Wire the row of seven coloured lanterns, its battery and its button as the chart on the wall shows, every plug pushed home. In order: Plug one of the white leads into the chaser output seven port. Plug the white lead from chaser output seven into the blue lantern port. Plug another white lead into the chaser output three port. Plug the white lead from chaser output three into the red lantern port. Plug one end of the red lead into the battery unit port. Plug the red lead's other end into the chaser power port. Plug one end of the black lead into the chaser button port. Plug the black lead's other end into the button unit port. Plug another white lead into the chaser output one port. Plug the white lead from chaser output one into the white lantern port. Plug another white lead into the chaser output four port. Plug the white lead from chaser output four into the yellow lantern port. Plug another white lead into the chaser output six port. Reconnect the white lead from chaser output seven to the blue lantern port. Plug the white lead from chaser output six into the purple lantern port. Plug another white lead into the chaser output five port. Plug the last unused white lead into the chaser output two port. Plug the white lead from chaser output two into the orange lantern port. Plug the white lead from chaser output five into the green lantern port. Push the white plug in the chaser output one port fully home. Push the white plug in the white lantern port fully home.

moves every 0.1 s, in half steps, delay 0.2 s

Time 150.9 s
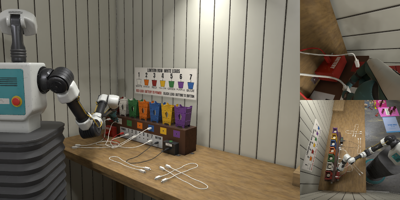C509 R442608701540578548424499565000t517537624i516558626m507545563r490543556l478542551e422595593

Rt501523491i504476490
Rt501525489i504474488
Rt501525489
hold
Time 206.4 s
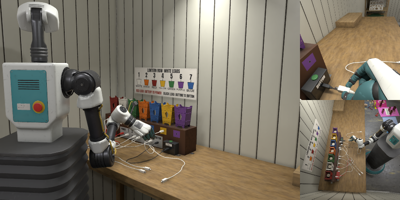C509 R504610603543576548575500434001t517535624i516558625m507545563r490543556l478542551e449609527

R487458530
R477448552501504502500
R470446566501506504500
R465462577498506506500
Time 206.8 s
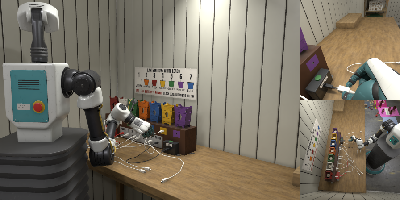C509 R502604608543576548574501433001t517535624i516558625m507545563r490543556l478542551e446607538

R459486584496504507500
R458516579494502507500t501512497i502489496
R458540571494502507500t501514495i502486494
R465560563496500505500t502516494i503484493
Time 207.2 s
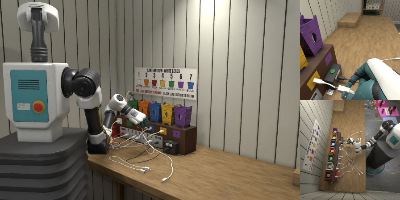C509 R494599625541579545571502430001t517535624i516558625m507545563r490543556l478542551e438600557

R471570556499498504500t502518493i503482492
R477574552502496499500t502521492i504480491
R480574553506492493500t502521491i504479490
R490570547507492490500t501523491i504479491
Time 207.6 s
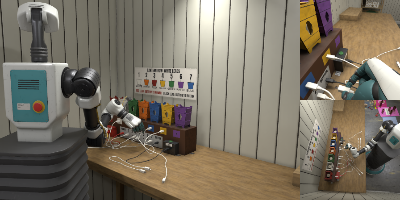C509 R487614639539582542571502430000t517536624i516557625m507545563r490543556l478542551e434596563

R504558537507494490500
R511536526506496493500
R515512519
R513498514t500517493i503482493
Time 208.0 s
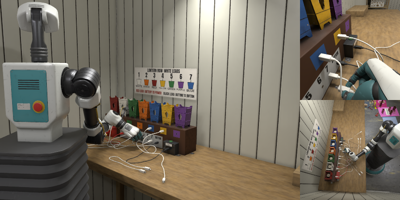C509 R487628649543577547574500433000t517537624i516558625m507545563r490543556l478542551e434594566

R509498511t499510497i502489497m500500499
R505498506t500509497i502490497
Ri502489496
Rt500510497
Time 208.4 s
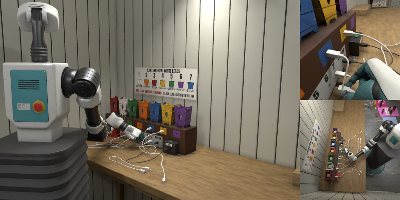C509 R489629652543577548574500433000t516537624i516559626m507545562r490543556l478542551e436592569

hold
hold
hold
hold
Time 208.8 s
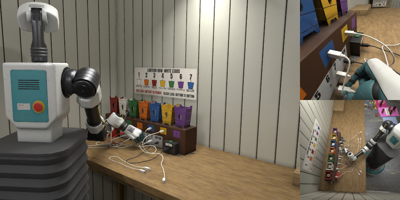C509 R490629652543577548574500433000t516537624i516559625m507545562r490543556l478542551e436592568

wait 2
R498496499498504499500
R499494502496508501500
R501494504497510503500
R501494504498512501500
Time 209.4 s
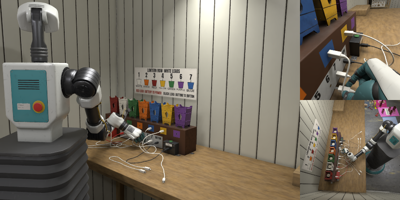C509 R490629653544578545572500431000t516537624i516559625m507545562r490543556l478542551e436590570

R503496505
R505496506
R505496506
R505496504
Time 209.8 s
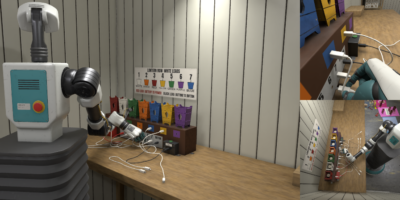C509 R491628654546578542569499427000t516537624i516559625m507545562r490543556l478542551e437587575

R505496504
R505496506
R504496507t501512496i502486496m500500501
R504496507500500500500t502514495i503484494
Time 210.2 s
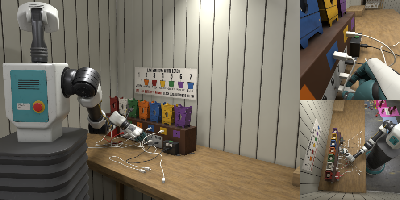C509 R492628655545579542569499427000t515537624i516559625m507545562r490543556l478542551e437585576

R505498506t503516494i503481493
Rt504518493i504479491
Rt504521492i504477490
Rt505523490i504474488
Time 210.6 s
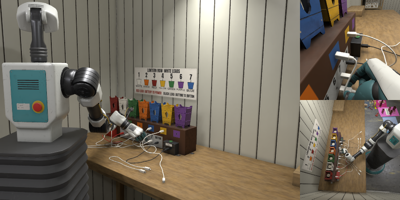C509 R492628656545579542568499427000t513538623i517559626m507545563r490543556l478542551e438584577

hold
Rt507521491
hold
hold
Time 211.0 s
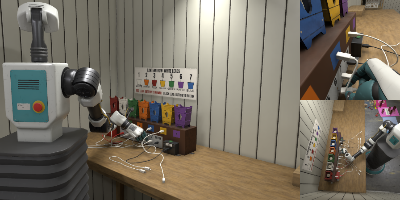C509 R493628656545579542569499427000t510539623i516559625m507545563r490543556l478542551e438584577

R501496504
R504496509
R505496512
R505498512
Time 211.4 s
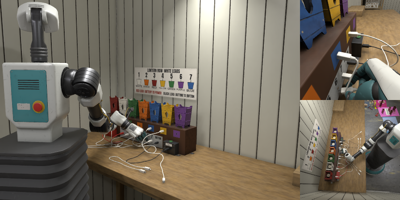C509 R493628657545579542569499427000t509540622i516559625m507545563r490543556l478542551e438583578

R507498512
R507498512
hold
hold
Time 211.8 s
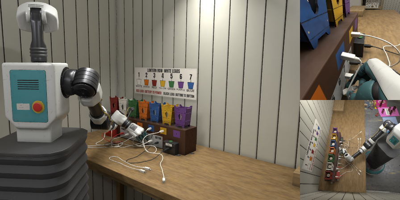C509 R494628659545579542569499427000t506541622i516558625m507545563r490543556l478542551e439580581

hold
R498498499t511518493i504477490
R496498499500500500500t511515495i504480492
R496498499t511513496i503482493
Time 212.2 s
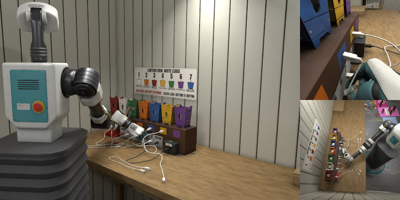C509 R494628659545579542569499427000t505541621i517558625m507545563r490543556l478542551e439580581

Rt510511497i499484494
Rt510510497i498486494
Rt510510498i500486495
hold
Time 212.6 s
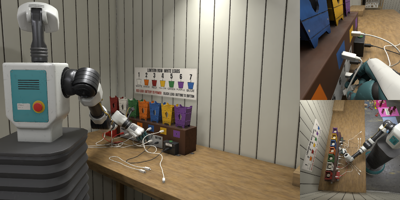C509 R494628658545579541568499427000t506540622i516558626m507545563r490543556l478542551e439580580

R498496499t510510498i502487495
R492496493t509509498i501487495
R486496485
R480496477t508509498i501488496
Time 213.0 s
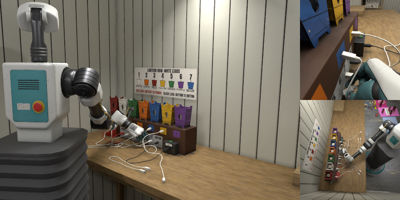C509 R493628658545579542568499427000t508539623i517558626m507545563r490543556l478542551e438581580

R475494472t507508498i501490497
R470492466t506505499i500493498
R467488463t505504499i500494498m499499502r500499502l501499502
R463480456m499499503r500499503
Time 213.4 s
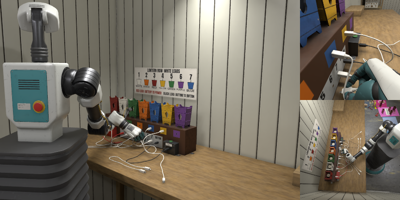C509 R488628652545579542569499427000t511537624i516559626m507545563r490543556l478542551e435588573

R460476453i501493498m500499503l501499503
R458480452500502500500t503506499m500500503r500499502
R458488450501504498500t503507499i501492498m500500501l500500501
R458500450501506498500t503508498r499500500
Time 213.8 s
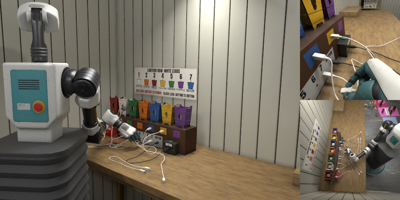C509 R480624643545579542568500427000t513536624i516559626m506544566r490542559l479540554e428595564

R468504466501506498500t503509497i502491497m500500499r499501498l500501499
R487500486m500500498l500501498
Rt502507498i501492498
Rt502506499i500494498m500500501r500500501l501500500
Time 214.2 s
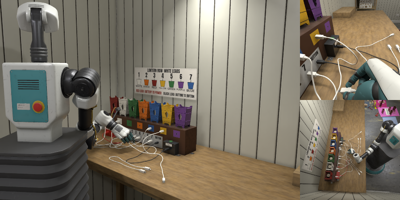C509 R474625636547578541566499425000t513536624i516558626m506544566r490542558l478541553e423598558

Rl501499501
Rm500500502
Rt502503499i501497499m500500502r500500502l500500502
Rt502497499i500503499m500498504r500498503l501498503
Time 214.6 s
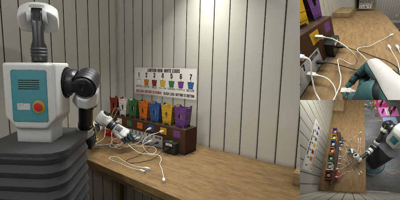C509 R474625636547578540566499425001t513535625i516558626m506544567r490542559l479540553e424598558

Rt501493500i499506500m500499504r500499503l500499505
Rt501493500i499507500m500499504l500499504
Ri499505500m500500502r500500502
Rt500498500m500500502r500500502
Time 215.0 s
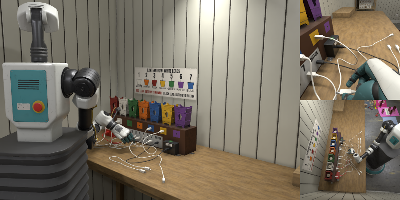C509 R474625636547578540566499425009t515530625i515564626m507543572r490541563l478539558e423598558

Rm500501502r500500502
Rr500500502
Ri500499500
Rt500501500i500499500
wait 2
R507484510499484504500
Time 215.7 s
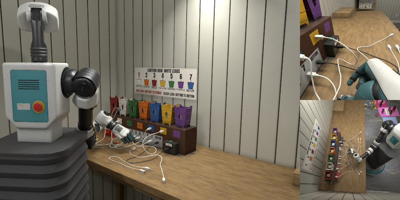C509 R474625636547578540566499425011t515528625i515565625m507543574r490541566l478539559e423598558

R518470524498466506500
R526456531496454505500
R528450533494446505500
R525446534495444503500
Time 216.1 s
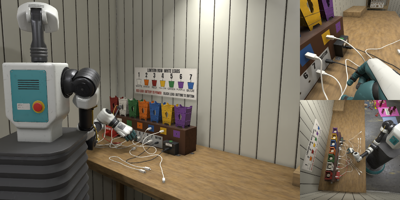C509 R478620641535581548581500441011t515528625i515565625m507543574r490541566l478539559e426599556

R518446532494442500500
R508444529493442494500
R503442526493444488500
R499448518492446483500
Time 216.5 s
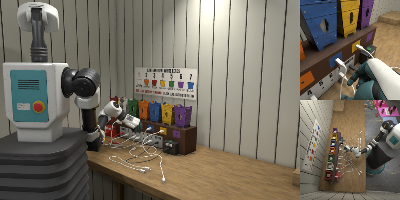C509 R481609648512583554598498481011t515529625i515565625m507543574r490541566l478539559e433601555

R499452512494446479500
R498462506493448475500
R499468502491450472500
R496474499492450471500
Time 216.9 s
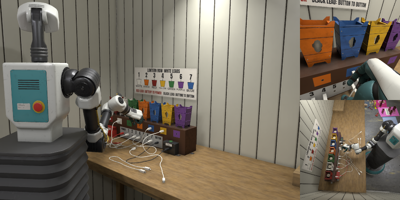C509 R481599652503585552596483521011t515529625i515565625m507543574r490541566l478539559e438602554

R495478496492452469500
R494486492492452469500
R495492490493454467500
R493496490492456464500
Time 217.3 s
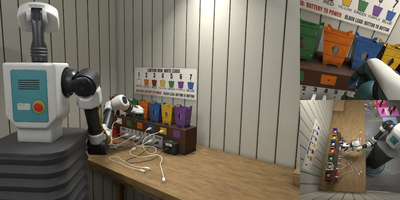C509 R481595651505588548576466556011t515529625i515565625m507543574r490541566l478539559e443604548

R491498487492456462500
R490504485492456464500
R490510485492456462500
R489516482492456462500
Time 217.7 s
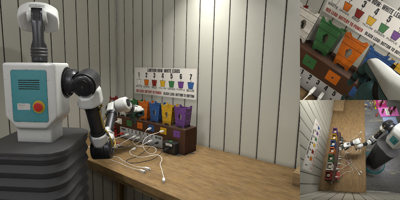C509 R480596649514588545542454578011t515529625i515565625m507543574r490541566l478539559e448606541

R489522482492458462500
R489528482492458462500
R489534480490458462500
R489542480491458460500
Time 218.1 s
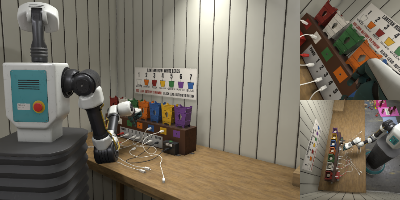C509 R478601645524585546500452588011t515529625i515565625m507543574r490541566l478539559e454607532

R490548478491458460500
R488552478490458462500
R490552476490458462500
R490554476491458460500
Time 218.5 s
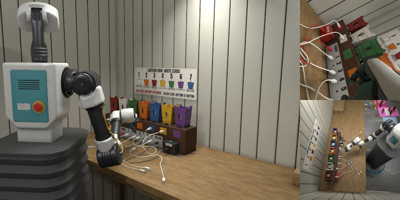C509 R476611641534580550459465584011t515529625i515565625m507543574r490541566l478539559e459607524

R493554475493458460500
R492548477494462465500
R494542477495466467500
R497534482495472474500
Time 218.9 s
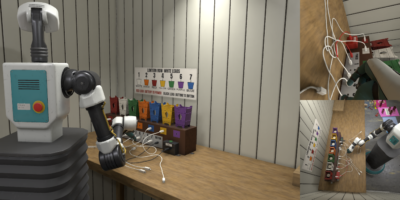C509 R475623636540572557428486568011t515529625i515565625m507543574r490541566l478539559e463607517

R498526487495478480500
R498512493499488489500
hold
hold
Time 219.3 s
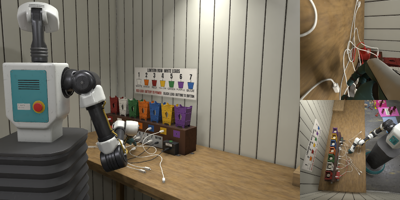C509 R475629633542567562417500556011t515529625i515565625m507543574r490541566l478539559e464606514

hold
hold
hold
R498498501
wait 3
R498508508498500499500
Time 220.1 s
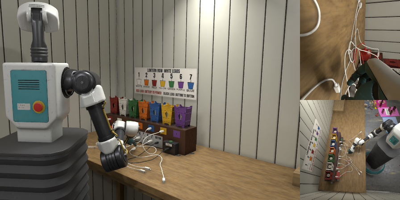C509 R475629633541567562417499556011t515529625i515565625m507543574r490541566l478539559e464606514

R498520514
R500524515
R499522512500502500500
R500520508
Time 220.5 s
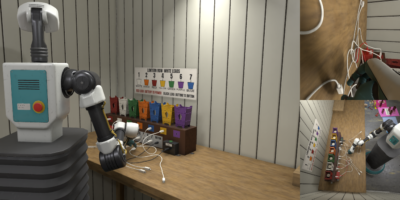C509 R475633635542567561417500556011t515529625i515565625m507543574r490541566l478539559e462607516

R499516502
R500508500
hold
hold
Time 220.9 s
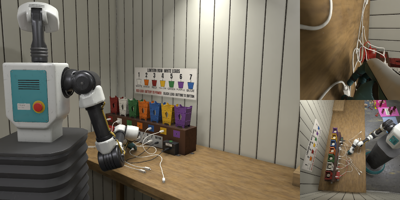C509 R475637636542567561418500557011t514529625i515565625m507543574r490541566l478539559e461607517

Rt501505500i501495500
hold
Rt501506500i501494500
Rt500505500i500494500
Rt500505500i501493500
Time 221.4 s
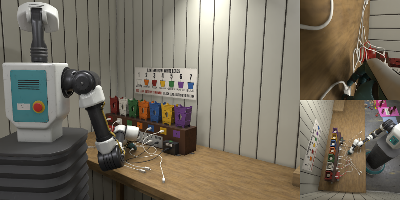C509 R475636636542567561418500557006t515532625i515563626m507543574r490541566l478539559e461607517

Rt500505500i501493500
Rt500504499i501494498
Rt501509497i502489496m500500498r500500498l501500499
Rt502514495i503485494m500500497r500500497l501500497
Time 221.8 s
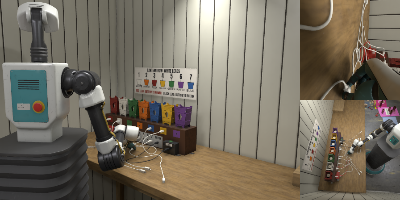C509 R475636636542567561418500557001t515536625i515560627m507544574r490541566l478539559e461607517

Ri503484494m500500497
R498502499t501514495i503483494m500500497r500500497l501500497
Rt501514495m500500497r500500497
Rm500500497l500501498
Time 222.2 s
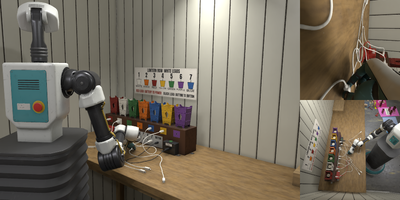C509 R475636636542567561418500557000t515537625i516559626m507544571r490541563l479539556e461607517

Rm500500497r500500497l500500498
hold
Rm500500497r500501497l500501498
hold
R495496494t502521492i504477491m500500497
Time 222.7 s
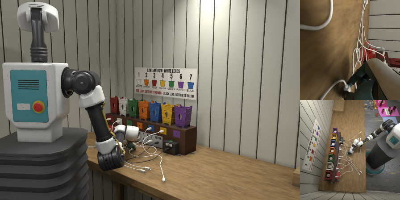C509 R475636636542567562418500557000t515537625i516559626m507544567r490541558l479540553e461607517

R487484486t502524490i505474489m500501498r500501499l500501499
R484468485m500501498
R488450490t502518493i502481492r500501499l500501499
R499444502t501512496i502488496r499501499
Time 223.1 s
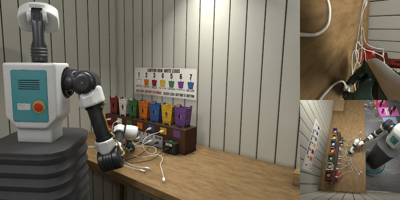C509 R474633634542567561418500557000t515537625i516558626m507545563r490542557l478541551e460607515

R513452518
R523460536
R523468548502498499500t502513496
R524482555504504499500
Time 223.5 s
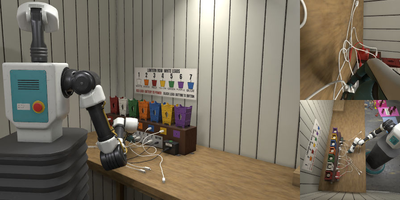C509 R476623637542567561418500557000t515536625i516558626m507545563r489543556l478542551e465606520

R522508552504514501500
R526526541501518502500t501514495i502486495
R535534523498516499500t502516494i503484494
R538526511496512499500t502519493i503481493
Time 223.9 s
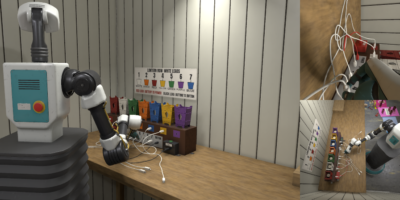C509 R482625648546566559422498563000t515536625i516558626m507545563r489543556l478542551e463605530

R528510510t502516494i503483494
R515500513t501512496i502487496
R507498510501500498500
R504498507
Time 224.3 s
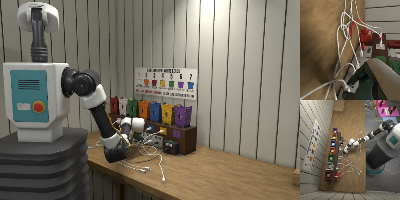C509 R489628651549567555425499567000t515537624i516558626m507545563r489543556l478542551e465604534

hold
hold
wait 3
R499496498
hold
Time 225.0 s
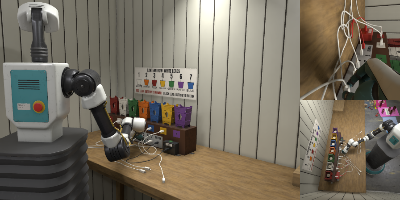C509 R490629652549567555425500567000t515537624i516558626m507545563r489543556l478542551e465604535

hold
hold
R501496502
R503496505502500499500
R507496506
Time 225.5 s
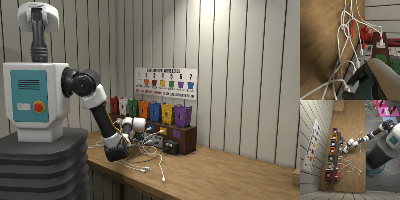C509 R490629652549567555425500567000t515537624i516558626m507545563r489543556l478542551e465603535

R508498509
R508498509
R504498507
R504496507
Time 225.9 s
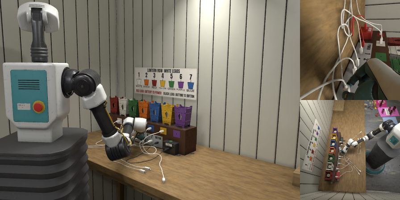C509 R492629654550566556425500567000t515537624i516558626m507545563r489543556l478542551e466603537

R504496507
R505496506
R505496504
R505496506t501515495i503483494
